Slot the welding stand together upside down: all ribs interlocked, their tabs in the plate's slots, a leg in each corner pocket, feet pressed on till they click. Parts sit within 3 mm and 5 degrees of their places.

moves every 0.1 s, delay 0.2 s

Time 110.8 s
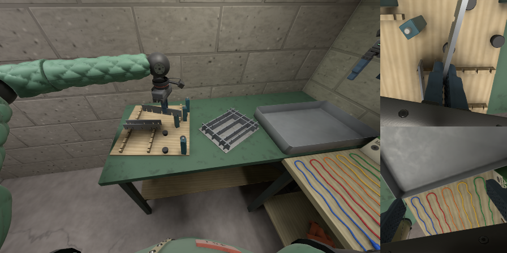C544 R674553380500600500600500504110e689507253 L473595381500600499475499403005e353540334 E498543

L555496505500512500500e551499532
L555497505500511499500e553501530
L555499504500511499500e555503528
L555500504501512500500e557503526
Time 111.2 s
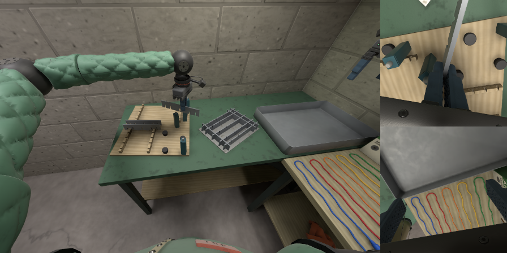C544 R674553379500600500600500504110e689507253 L498594384500600499458499409005e377539350 E498543

L553501505501511500500e557504523
L554501505501511500500e556503520
L554502505500511499500e558505518
L554505504500511499500e556506515
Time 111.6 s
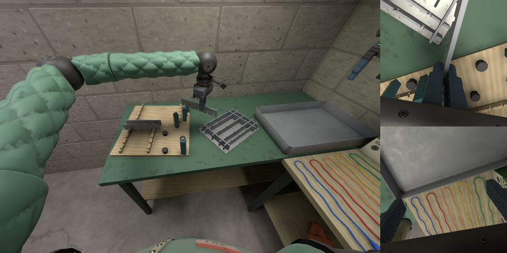C544 R674553379500600500600500504110e689507253 L521595387500600500443499418005e398539359 E498543

L552507504501510500500
L550509504501509500500
L548510504501509500500
L543512504500508499500
